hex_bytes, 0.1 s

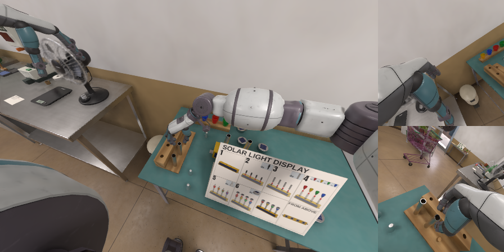R -51 544 377, 0 100 0, -100 0 -1, 34, tips 21 31 153, 34 86 154, 9 85 154. L -462 194 476, 0 100 0, -35 0 -94, 119, tips 21 14 152, 30 -130 154, 6 -130 154. Base. Camera 692, 0 75 66, 100 0 0

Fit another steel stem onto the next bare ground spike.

7F57FF866800800800BB7800800800800800800800800800800800800800800800000800800800800800800800800800800800800
